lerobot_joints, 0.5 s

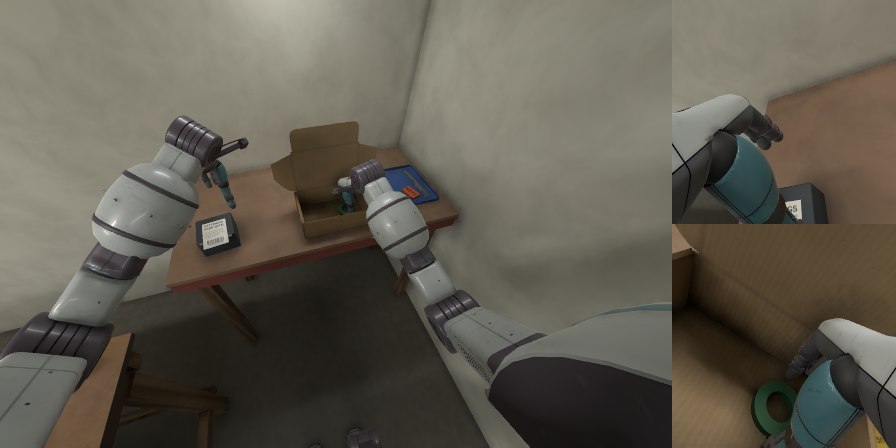R joints 37 18 -11 95 15 -79 13, 767 -252 30, 0 0 -100, 100 -1 0, 53, tips 21 7 153, 21 108 155, 8 54 93. L joints 61 27 -40 100 17 -102 59, 779 167 194, 0 0 -100, -90 -43 0, 119, tips 21 14 152, 30 -130 154, 6 -130 154. Torso joints 538. Base. Camera 143 -22 664, 64 -19 -75, -28 -96 0
{"right_j1.pos": 37.5, "right_j2.pos": 18.5, "right_j3.pos": -11.5, "right_j4.pos": 95.5, "right_j5.pos": 14.6, "right_j6.pos": -79.0, "right_j7.pos": 13.3, "right_grip.pos": 45, "right_thumb_x.pos": 21.0, "right_thumb_y.pos": 7.2, "right_thumb_z.pos": 153.2, "right_index_x.pos": 21.1, "right_index_y.pos": 107.9, "right_index_z.pos": 154.6, "right_middle_x.pos": 8.4, "right_middle_y.pos": 54.2, "right_middle_z.pos": 92.8, "left_j1.pos": 61.4, "left_j2.pos": 27.0, "left_j3.pos": -39.9, "left_j4.pos": 100.2, "left_j5.pos": 17.5, "left_j6.pos": -102.2, "left_j7.pos": 59.1, "left_grip.pos": 100, "left_thumb_x.pos": 21.4, "left_thumb_y.pos": 13.5, "left_thumb_z.pos": 151.9, "left_index_x.pos": 29.9, "left_index_y.pos": -129.6, "left_index_z.pos": 153.6, "left_middle_x.pos": 5.8, "left_middle_y.pos": -130.1, "left_middle_z.pos": 154.5, "t1.pos": 537.9, "forward.pos": 0.0, "left.pos": 0.0, "turn_left.pos": 0.0}

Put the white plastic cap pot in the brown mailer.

{"right_j1.pos": 39.6, "right_j2.pos": 24.3, "right_j3.pos": -3.5, "right_j4.pos": 100.2, "right_j5.pos": 26.9, "right_j6.pos": -84.6, "right_j7.pos": 5.8, "right_grip.pos": 40, "right_thumb_x.pos": 21.2, "right_thumb_y.pos": 11.7, "right_thumb_z.pos": 153.2, "right_index_x.pos": 21.3, "right_index_y.pos": 103.6, "right_index_z.pos": 154.6, "right_middle_x.pos": 8.4, "right_middle_y.pos": 54.3, "right_middle_z.pos": 93.6, "left_j1.pos": 61.3, "left_j2.pos": 27.0, "left_j3.pos": -39.9, "left_j4.pos": 100.2, "left_j5.pos": 17.5, "left_j6.pos": -102.2, "left_j7.pos": 59.1, "left_grip.pos": 100, "left_thumb_x.pos": 21.4, "left_thumb_y.pos": 13.5, "left_thumb_z.pos": 151.9, "left_index_x.pos": 29.9, "left_index_y.pos": -129.6, "left_index_z.pos": 153.6, "left_middle_x.pos": 5.8, "left_middle_y.pos": -130.1, "left_middle_z.pos": 154.5, "t1.pos": 538.3, "forward.pos": 0.0, "left.pos": 0.1, "turn_left.pos": 0.0}
